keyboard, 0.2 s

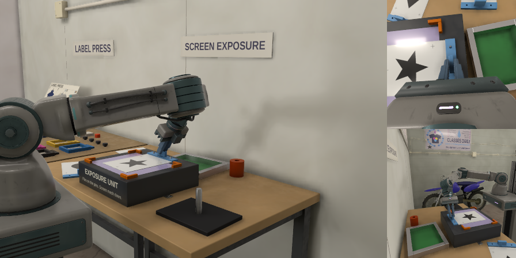R -111 337 1361, -39 82 42, 73 0 68, 11. Camera 446, 0 19 98, 100 -1 0

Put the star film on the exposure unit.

> z17
